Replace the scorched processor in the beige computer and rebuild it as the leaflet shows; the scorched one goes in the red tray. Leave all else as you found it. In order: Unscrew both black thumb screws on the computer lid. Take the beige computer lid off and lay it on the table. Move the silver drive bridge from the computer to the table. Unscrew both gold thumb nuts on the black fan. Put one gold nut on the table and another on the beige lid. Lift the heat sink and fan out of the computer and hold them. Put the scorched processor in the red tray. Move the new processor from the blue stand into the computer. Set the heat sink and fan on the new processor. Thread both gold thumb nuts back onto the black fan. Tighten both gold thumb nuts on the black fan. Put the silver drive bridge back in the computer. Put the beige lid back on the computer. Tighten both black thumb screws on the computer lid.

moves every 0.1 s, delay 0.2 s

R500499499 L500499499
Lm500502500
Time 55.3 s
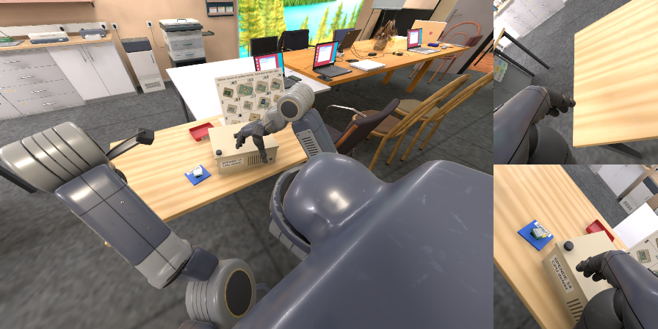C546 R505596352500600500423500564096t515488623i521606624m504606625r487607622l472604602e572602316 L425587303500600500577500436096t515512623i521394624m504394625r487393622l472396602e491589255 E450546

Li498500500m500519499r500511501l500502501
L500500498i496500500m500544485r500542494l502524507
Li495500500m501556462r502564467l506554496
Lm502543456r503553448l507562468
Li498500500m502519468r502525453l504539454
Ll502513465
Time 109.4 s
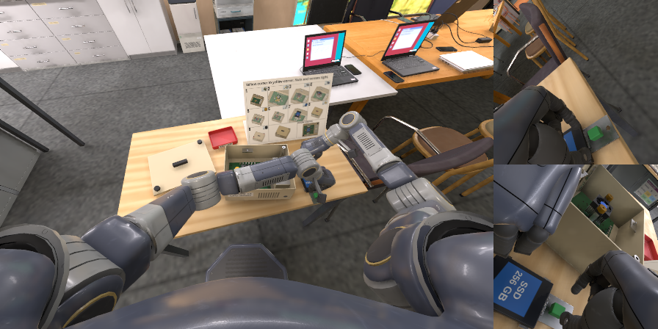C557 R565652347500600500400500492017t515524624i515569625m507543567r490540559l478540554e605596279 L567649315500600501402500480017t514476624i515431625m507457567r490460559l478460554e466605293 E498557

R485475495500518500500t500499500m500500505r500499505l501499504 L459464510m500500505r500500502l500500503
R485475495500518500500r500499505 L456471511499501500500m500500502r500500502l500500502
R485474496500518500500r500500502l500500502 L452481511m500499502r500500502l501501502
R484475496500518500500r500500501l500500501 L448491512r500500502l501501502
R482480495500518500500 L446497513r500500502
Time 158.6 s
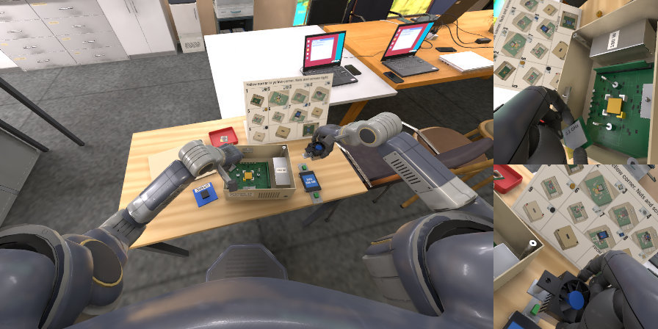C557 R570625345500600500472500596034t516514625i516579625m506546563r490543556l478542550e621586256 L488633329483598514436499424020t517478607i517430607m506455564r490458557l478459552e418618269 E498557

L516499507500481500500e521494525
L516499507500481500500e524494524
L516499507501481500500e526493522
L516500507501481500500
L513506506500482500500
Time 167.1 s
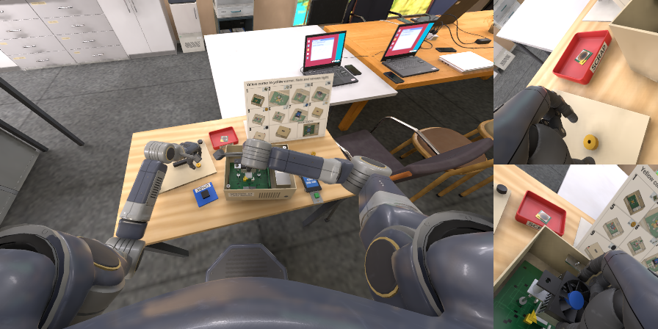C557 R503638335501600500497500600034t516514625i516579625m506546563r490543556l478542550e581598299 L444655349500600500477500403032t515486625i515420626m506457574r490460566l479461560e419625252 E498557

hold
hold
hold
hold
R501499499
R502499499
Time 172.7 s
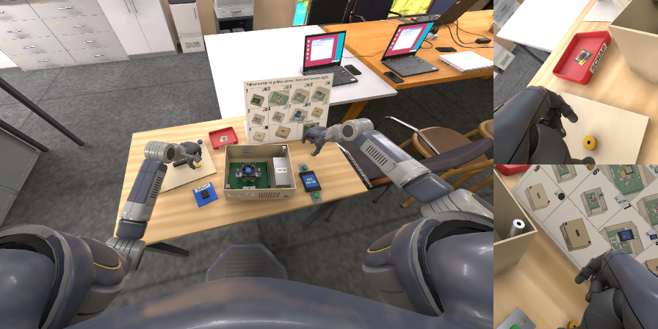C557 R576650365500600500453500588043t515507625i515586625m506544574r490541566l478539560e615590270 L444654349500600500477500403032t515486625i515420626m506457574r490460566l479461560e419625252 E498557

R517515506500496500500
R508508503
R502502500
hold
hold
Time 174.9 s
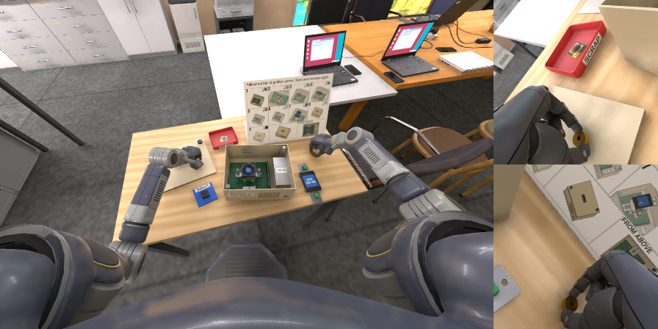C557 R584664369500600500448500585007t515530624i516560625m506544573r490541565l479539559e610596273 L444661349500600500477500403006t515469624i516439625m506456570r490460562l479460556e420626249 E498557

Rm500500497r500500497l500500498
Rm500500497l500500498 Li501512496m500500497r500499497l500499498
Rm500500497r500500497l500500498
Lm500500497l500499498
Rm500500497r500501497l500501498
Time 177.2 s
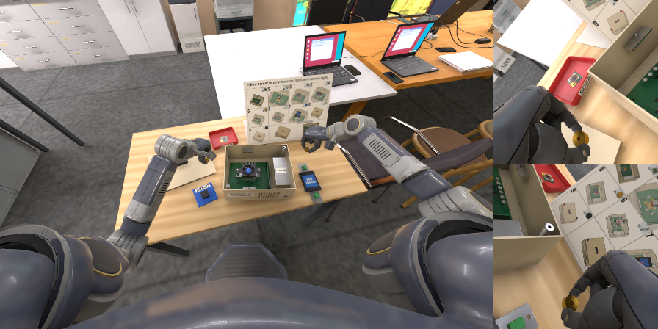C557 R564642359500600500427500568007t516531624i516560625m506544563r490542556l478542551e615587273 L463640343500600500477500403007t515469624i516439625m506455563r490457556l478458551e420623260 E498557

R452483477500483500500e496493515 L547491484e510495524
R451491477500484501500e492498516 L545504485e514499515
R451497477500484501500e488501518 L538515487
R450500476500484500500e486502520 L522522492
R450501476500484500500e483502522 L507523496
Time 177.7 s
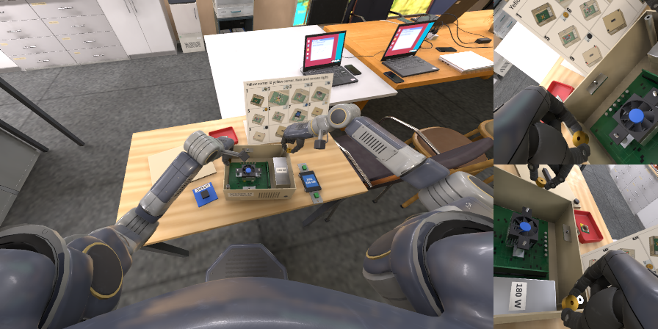C557 R538632347500600500409500541007t516531624i516560625m506544563r490542556l478542551e612584281 L487635336500600500477500403007t515469624i516439625m506455563r490457556l478458551e426621269 E498557

R454507478500485500500e481505521 L500514498
R461515481500487500500e481509517
R476521488500493501500e486512508
R492523495500498501500e493512500
R500515498
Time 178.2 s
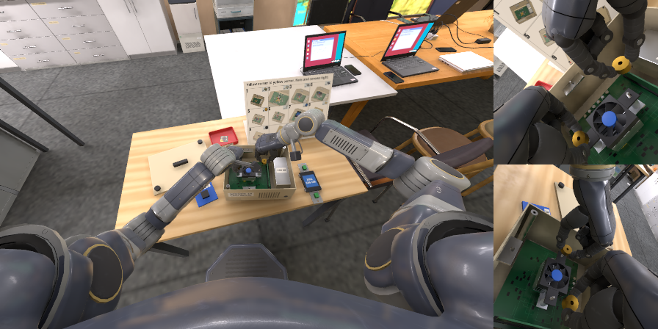C557 R515637336501600500401501515007t516531624i516560625m506544563r490542556l478542551e603587290 L492643334500600500477500403007t515469624i516439625m506455563r490457556l478458551e428623266 E498557

hold
hold
hold
R499499499
hold
L499500500
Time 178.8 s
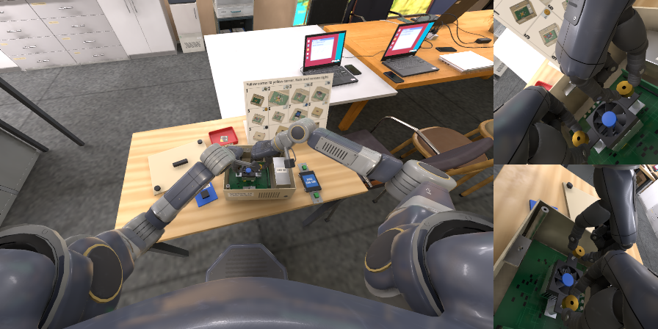C557 R514642335500600500401500515007t516531624i516560625m506544563r490542556l478542551e603589289 L491642334500600500477500403007t515469624i516439625m506455563r490457556l478458551e427623266 E498557

R499500500 L499500501
R499501500 L500501501
R499502500t500512497i502487496m500501500r500501500 L500502500
R500504499 L500504499
R500505499 L500505499
R500504499 L500505499
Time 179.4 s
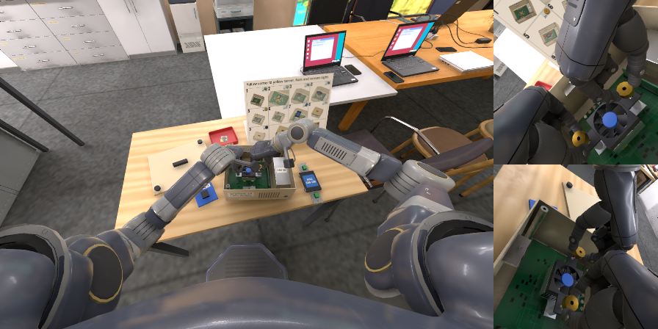C557 R514643336500600500401500515007t515531624i516560625m506545563r490542556l478542551e602590289 L491643335500600500477500403007t515469624i516439625m506455563r490457556l478458551e428624266 E498557

R500503499 L499504499
R500502499 L499502499
R499501499
hold
hold
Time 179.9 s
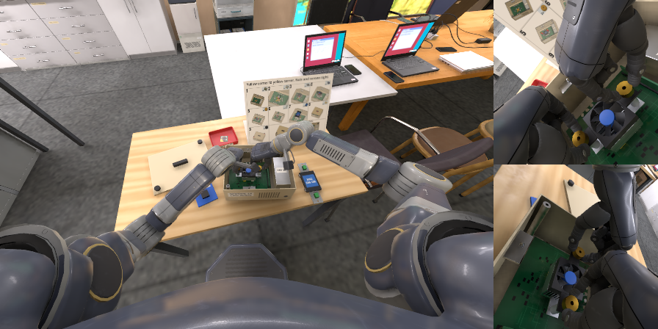C557 R514646336500600500401500515008t515530624i516560625m506545563r490543556l478542551e602591289 L491646335500600500477500403007t515469624i516439625m506455563r490457556l478458551e428624264 E498557

hold
hold
Rt502513496
L499500499
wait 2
R500500499t501507498i501494498 L499501499t500494498i501506498
Rt499500500i500499500 Lt500501500i500501500
Rt500498500i500501500 Lt500502500i500498500
Rt500497500i500502500 L499500499t500503500i500497500
Rt500496500i499504500 L498499493t500504500i500496500
R501499499t500495500i499508500m500500502r500499502l500499501 L498498487t500505500i500494500m500500502r500501502l500501501
R506498497t500497500m500498506r500499504l500499504 L504498485t500503500i500495499m500501505r500504503l500500503
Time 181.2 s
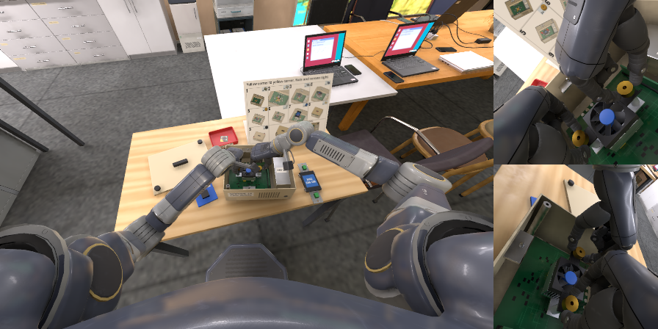C557 R514646336500600500401500515011t515528624i516562626m506545563r490543556l478542551e602591289 L491646335500600500477500403011t515472624i516436626m506455563r490457556l478458551e428625263 E498557

R511497497t500499500i500504500m500499504l500499503 L509499484i500500499m500502508r500501505l500502505
R512498503m500499507r500499506l501499505 L507499482i500505499m500501507r500501504l500501503
R512499509m500500505r500499505l500500503 L499499483i500508499m500500506r500499505l501503504
R514500507i501494499m500500506r500499505l500500503 L489500490i500508499r500501505l501501503
R514500500i501492499m500500502r500500502l500500502 L484500497i500505499l501501503
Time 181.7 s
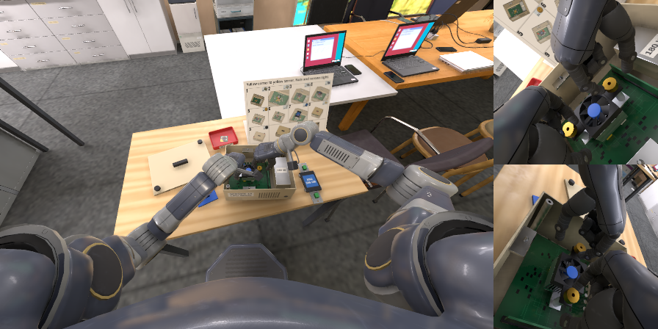C557 R518645337499600500401499514020t515524624i514575626m507544569r490541562l478540556e604591287 L493645327500600500476500403019t515475624i515426626m506457571r490459561l478460555e430627257 E498557

R510500491i501492498m500500502r500500502e507498492 L483500505r500500502e494499495
R503499484i501493499 L486500511m500500501r500500501l500500501
R495499483 L492501515
R489500485l501499501 L500500515i499495501
R486500493i500502500 L509500509i499493502
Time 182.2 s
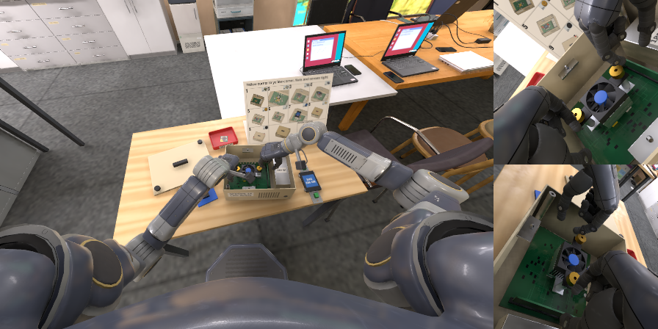C557 R522645333500600500401500515015t515524624i516564624m507543574r490541566l478540559e607591283 L486646330500600500477500403013t515475624i516438623m506457574r490460566l479461559e428627255 E498557

R485500500i500504501 L516500502i499493502
R490500507i499506501 L519500493i499495501
R497499513i499507501 L517500486
R506499516i498506501 L509500482i501505500
R512500515i499501500 L500500482i502509499
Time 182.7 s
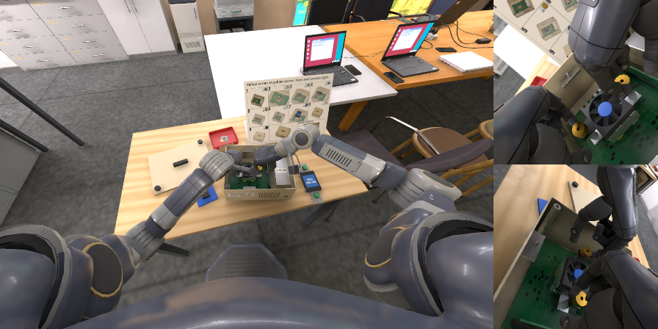C557 R516646333500600499401500514016t515525624i516567625m507543574r490540566l479539559e604591286 L492646331500600500477500403020t515475624i513423626m506457574r490460566l478461559e429626260 E498557

R515500508e504496499 L490500488i501510499
R515499500i500495499 L484499496i500508499
R511499491i500493499 L482499505i499505499e494499495
R504500485i501493499 L485500511i499501500
R495500481i501493499 L493501514i499498500
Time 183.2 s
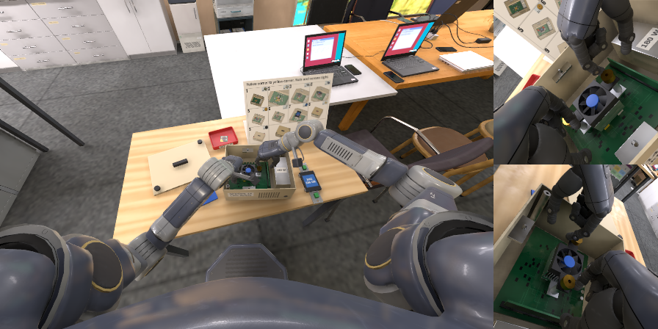C557 R522645338500600500401500515019t515524624i514574626m507543574r490540566l479539559e606590284 L489645326500600500476500403015t515476624i516435625m506457574r490460566l478461559e429628253 E498557

R488500480i501497500 L501500514i499495501
R485500490i500502501 L509500508i499492501
R484500499i500504501 L515500501i499492502
R490500508i499507502 L519500493i500494501
R498500514i499507502 L518500486
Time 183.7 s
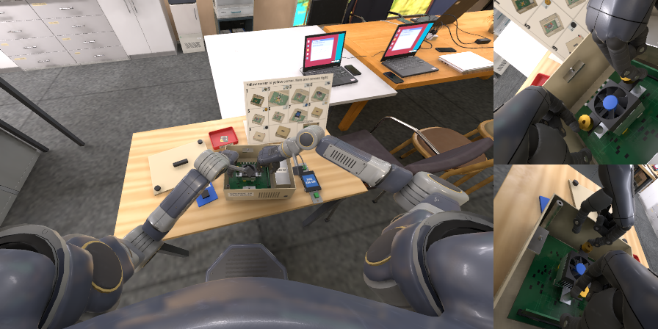C557 R519646331500600500401500515014t515525624i516562624m507543574r490540566l479539559e606592285 L488646333499600500477500403016t515475624i515432625m506457574r490460566l478461559e428626260 E498557

R506499516i498506501 L510500482i501505499
R511499514i499501500 L500500482i501508499
R515499507i499497499 L490500488i501509499e499504483
R515499500i500495499 L484499495i500508499
R510500491i501493499e508498492 L482499504
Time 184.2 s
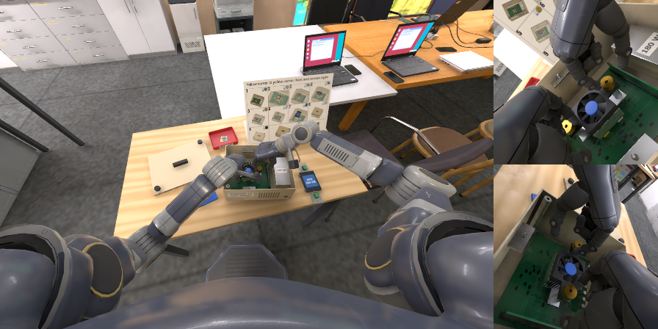C557 R519646338500600500401500514020t515525624i514575626m507543574r490540566l479539559e604591286 L492646326500600500476500403018t515475624i516428626m506457574r490460566l478461559e430628255 E498557

R503500485i501493499 L485500511
R495500481i501494499 L492501515i499498501
R488500482 L501500515i499495501
R485500491 L511500513i499493501
R483500499i500505501 L517501511i499493501
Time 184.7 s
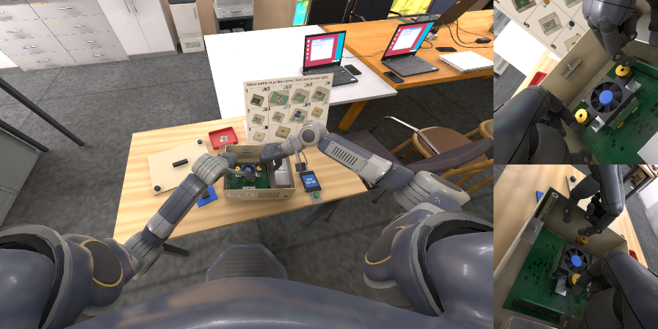C557 R522645333500600500401500515015t515524624i515564624m507543574r490540566l479539559e607591282 L486646331500600500477500403013t515475624i516437624m506457574r490460566l478461559e427626257 E498557

R484500509i499507502 L513500505i499495501
R486500514i499508502 Li500498500
R492499510i499506501 L500500499i500501500
R497499502i500502500
Ri500499500
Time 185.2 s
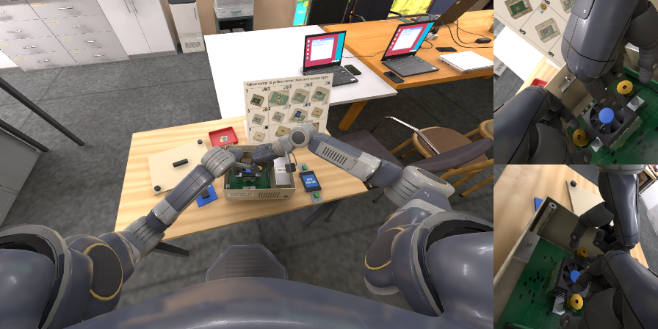C557 R514646335500600500401500515017t515525624i515569626m507544574r490540566l479539559e602592288 L491646335500600500477500403017t515475624i515430626m506457574r490460566l478461559e428625263 E498557

hold
L500499499
hold
R499500500
R500501500
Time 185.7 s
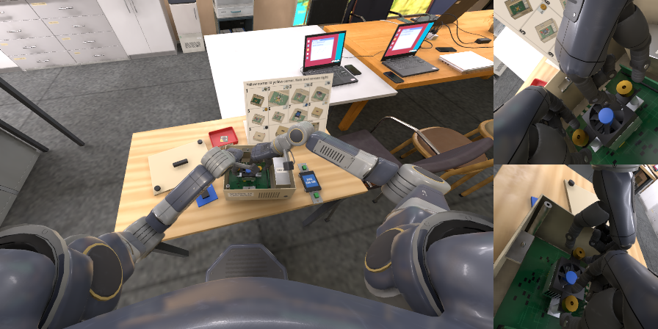C557 R514646335500600500401500515017t515525624i515569626m507543574r490540566l479539559e602592288 L491646335500600500477500403016t515475624i515431626m506457574r490460566l478461559e428625263 E498557

R500500499
hold
hold
hold
R500500499 L499499494
R501500499 L499499489
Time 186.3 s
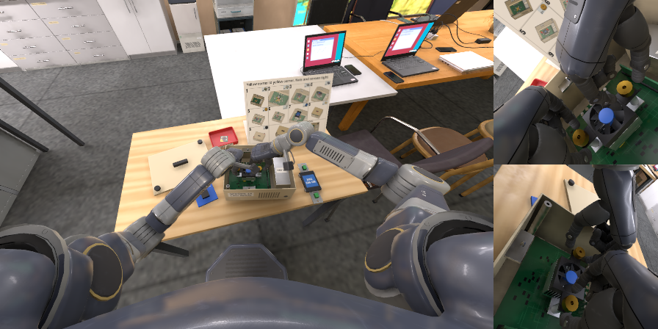C557 R514646336500600500401500515017t515525624i515569626m507543574r490540566l479539559e602592288 L491646335500600500477500403016t515475624i515431626m506457574r490460566l478461559e428625263 E498557

R505500498 L504499486
R510499498e506497496 L509499485
R512498503 L506500483i501506499
R513499509i500498499 L499500483i501508498
R515500507i500494499 L490500489i501508498e499503484
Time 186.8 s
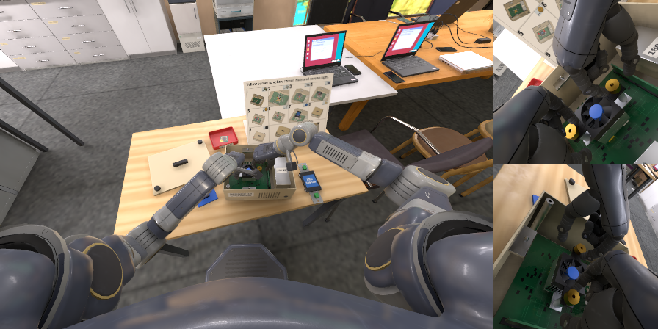C557 R517646336500600500401500514020t515525624i515574626m507544574r490540566l479539559e604591286 L493646328500600500476500403019t515475624i515426626m506457574r490460566l478461559e430627259 E498557

R514500499i500492498 L484500497i500504499e496502487
R509500490i501493499 L484500504i500500501
R503500485i501494499 L487500510i499497501
R495500483 L493500515
R489500485 L500500516i499493501
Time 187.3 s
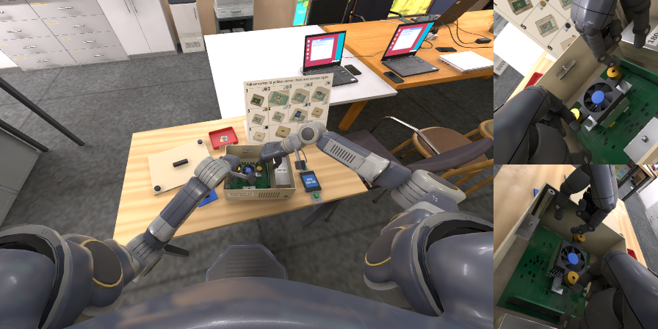C557 R523646335500600500401500515016t515524624i515566625m507543574r490540566l479539559e607592283 L487646328500600500476500403013t515475624i516437624m506457574r490460566l478461559e428628254 E498557

R485500492i500503500 L509500510i499490502
R485500500i500504501 L516501502i499490502
R489500508i499507502e492497513 L520501494
R496500513i499507502 L518500493
R503499517i499506501 L514500507i501504500
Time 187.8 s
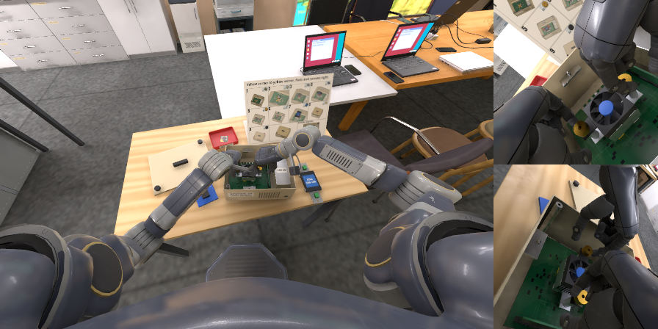C557 R517646332500600499401500514015t515525624i516565625m507544574r490540566l479539559e605592285 L491646332500600500477500403020t515475624i514424626m506457574r490460566l478461559e428626261 E498557

R505499518i499501500 L509500523i501504499
R492500514 L498499518i500504499
R477500507i499497499 L487499506i500503499
R482499494i500497499 L481499503i500502500e491500493
R493499484 L480499504t496498500
